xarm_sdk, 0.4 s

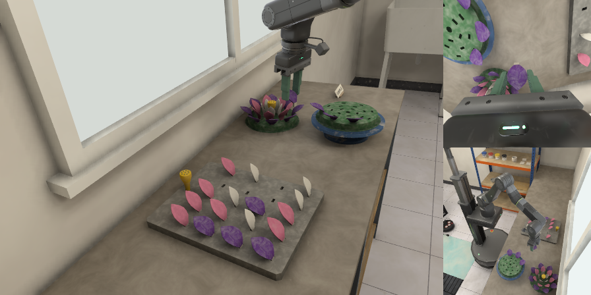R 610 -320 179, 6 -1 -100, 25 97 0, 43. Base. Camera 302 566 547, 46 -73 -50, -87 -49 -8
arm.set_servo_cartesian([609.6, -320.1, 178.7, 179.9, 3.5, 165.7])
arm.set_gripper_position(330)
base.move(0.0, 0.0, 0.0)

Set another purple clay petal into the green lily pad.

arm.set_servo_cartesian([570.2, -435.3, 176.5, 180.0, 5.3, 159.5])
arm.set_gripper_position(284)
base.move(0.1, 0.0, 0.0)
